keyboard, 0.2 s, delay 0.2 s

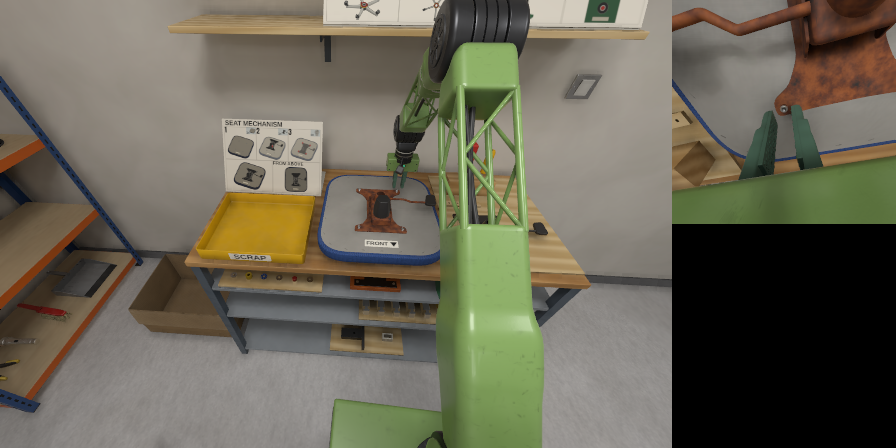R 244 648 888, 0 100 0, -100 0 6, 20. Base. Camera 1534, 0 69 72, 100 0 0

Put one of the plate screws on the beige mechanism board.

> f9 s1
